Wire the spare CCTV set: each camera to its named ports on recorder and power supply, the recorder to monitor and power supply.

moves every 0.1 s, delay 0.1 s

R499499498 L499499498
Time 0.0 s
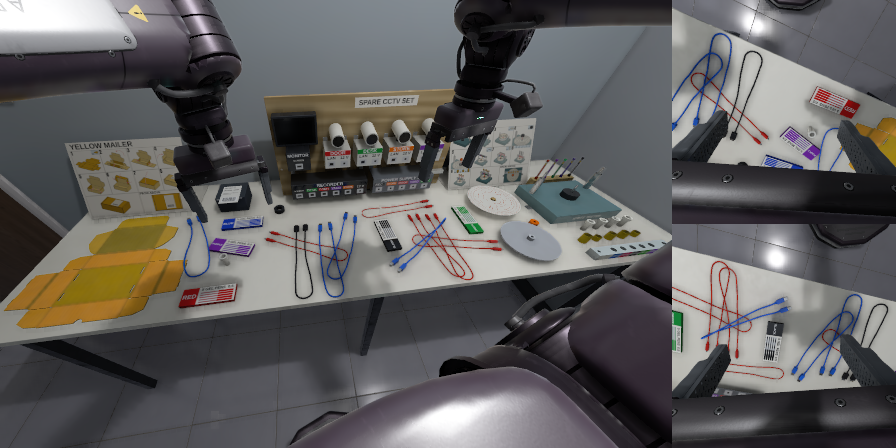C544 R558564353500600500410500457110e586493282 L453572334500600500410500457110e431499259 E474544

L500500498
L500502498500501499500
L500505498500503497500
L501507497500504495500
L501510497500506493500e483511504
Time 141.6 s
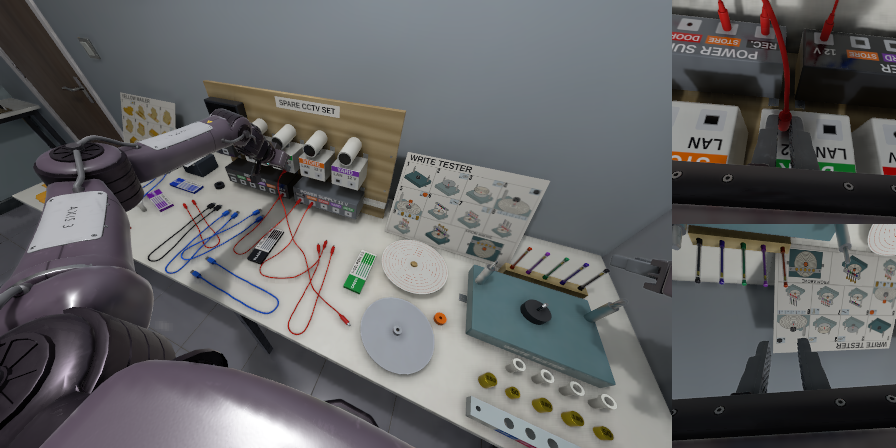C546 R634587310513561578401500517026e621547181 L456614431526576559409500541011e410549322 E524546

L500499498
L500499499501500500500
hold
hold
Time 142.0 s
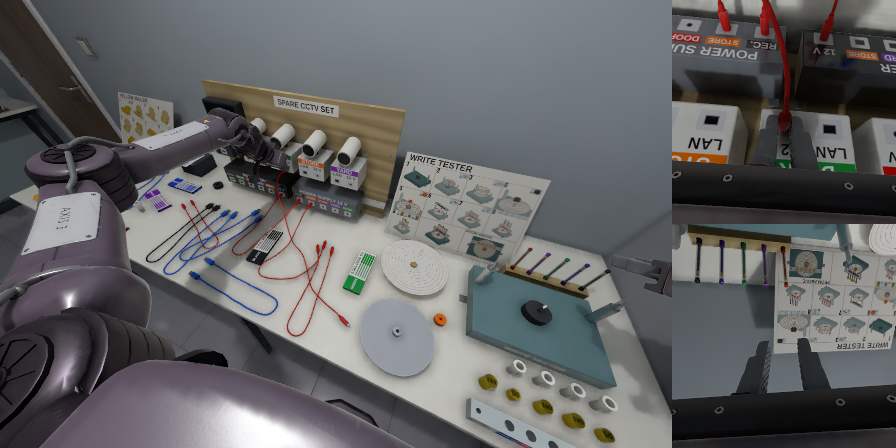C546 R633587309513561578401500517026e621546179 L455613430526577559409500541021e409549320 E524546

L500499498
L499497497
L499491494
L499487489501499499500
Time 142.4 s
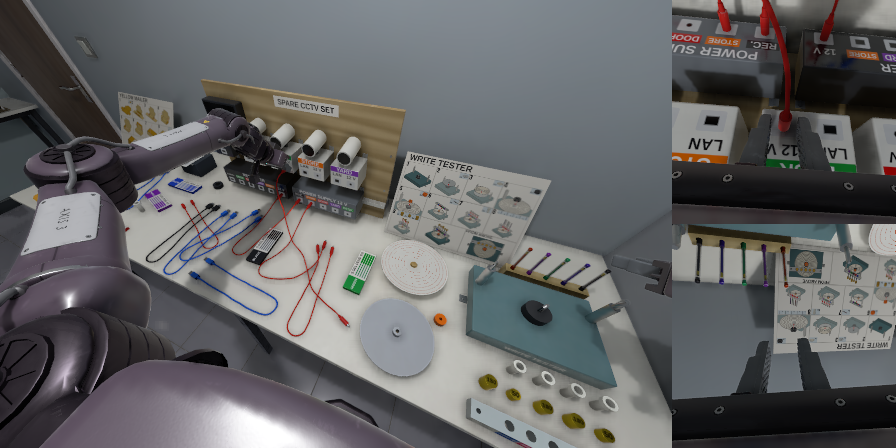C546 R633587309513562578401500517026e620546179 L455613429526576559409499541025e407549318 E524546

L500490479503496499500
L502497469504494498500
L507507462505493498500
L513516459505493498496
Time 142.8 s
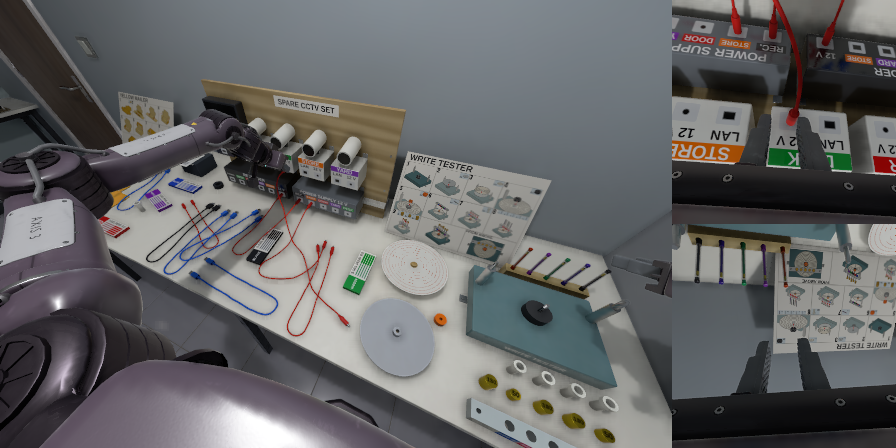C546 R633587309513561578401500516026e620546179 L456610421524574563407500536025e400549313 E524546

L520522460503493499500
L524527462502494499500
L524530466505493499500e502505503
L522532469507491499500e507506508
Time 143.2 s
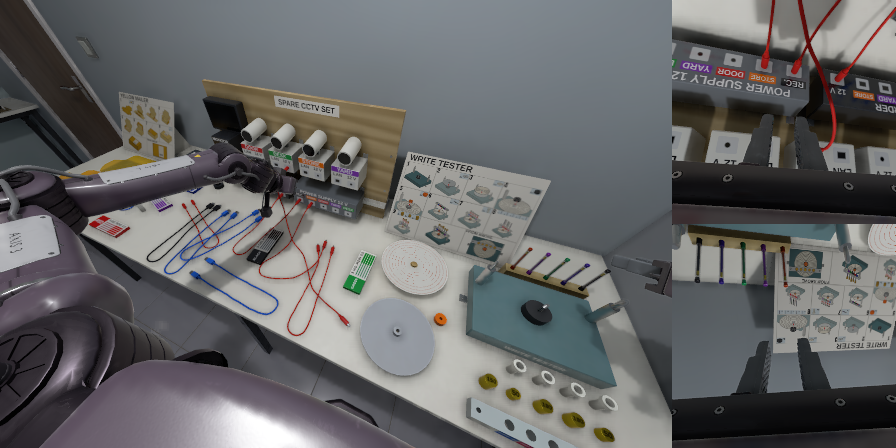C546 R633587309513561578401500517026e621546180 L465621402517569571403500524021e394553308 E524546

L522532470506489499500e514510515
L520536469503488499500e522512520
L521535468497487500500e531513527
L522534467491488500500
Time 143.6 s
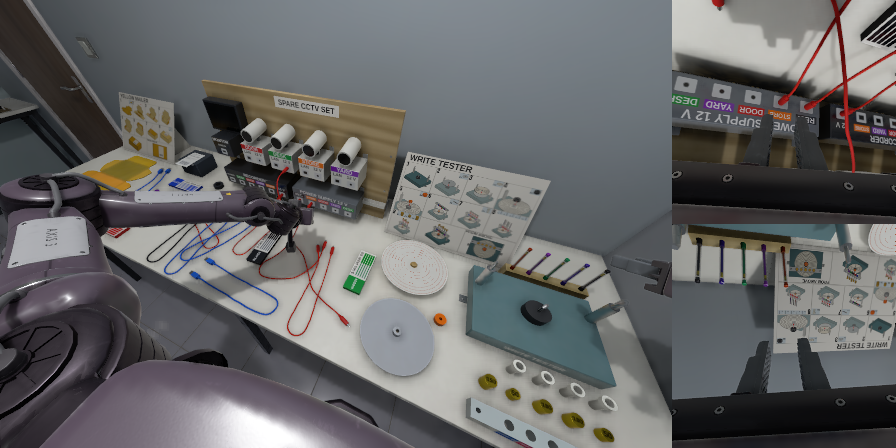C546 R633587309513561578401500517026e621546180 L474637388505564577400500507021e403558316 E524546

L521531469488490500500
L517527472488491500500
L511519479490493499500
L507513486493496499500
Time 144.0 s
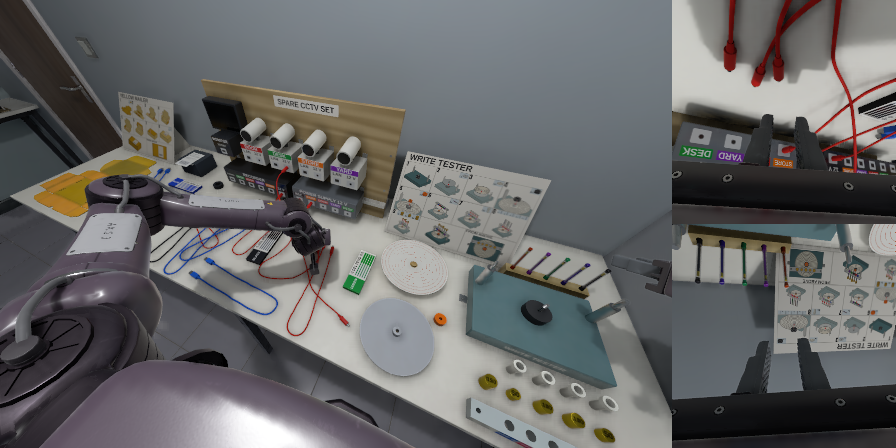C546 R633587309513561578401500517026e620546179 L482649376495575566400500493021e414564322 E524546

L503506492
L500502497499499500500
hold
L499499500
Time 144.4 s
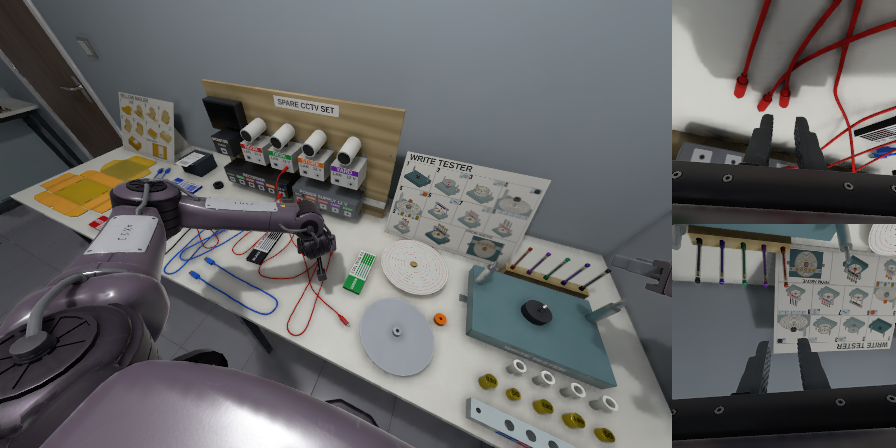C546 R633587309513561578401500517026e620546179 L484652372493579561401500489021e418567324 E524546

hold
hold
hold
L499499500
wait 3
L498503505500501500497
